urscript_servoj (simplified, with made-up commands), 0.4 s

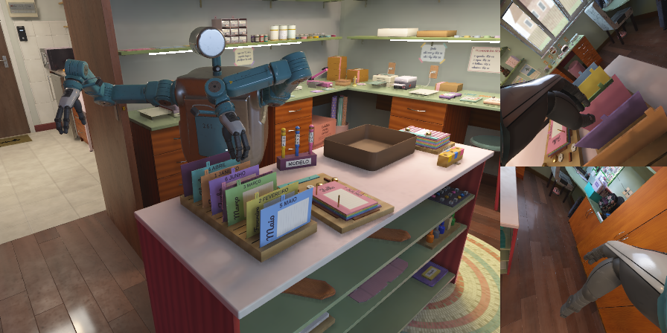R joints -38 83 81 114 87 -84 16, 432 -477 1049, 0 0 -100, 100 0 0, 96, tips 15 -12 123, 21 106 124, 4 106 125. L joints 131 24 -113 101 76 -97 118, 570 171 1005, 7 8 -99, -69 -72 -11, 18, tips 15 -31 125, 21 -63 125, 4 -63 125. Torso joints 214. Base. Camera 1562 395 1385, -91 -17 -38, -17 99 -3
right: servoj([-0.6620, 1.4472, 1.4108, 1.9811, 1.5200, -1.4729, 0.2876])
right: rq_move(0)
right: set_thumb([0.015, -0.012, 0.123])
right: set_index([0.021, 0.106, 0.124])
right: set_middle([0.004, 0.106, 0.125])
left: servoj([2.2924, 0.4126, -1.9645, 1.7669, 1.3331, -1.6847, 2.0589])
left: rq_move(208)
left: set_thumb([0.015, -0.031, 0.125])
left: set_index([0.021, -0.063, 0.125])
left: set_middle([0.004, -0.063, 0.125])
set_torso([0.214])
set_base([0.000, 0.000, 0.0000])

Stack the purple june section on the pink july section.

right: servoj([-0.6638, 1.4462, 1.4088, 1.9809, 1.5196, -1.4696, 0.2868])
left: servoj([2.1841, 0.3620, -2.0140, 1.7620, 1.2611, -1.6689, 2.1932])
left: set_thumb([0.015, -0.030, 0.125])
set_base([0.000, 0.000, -0.0005])
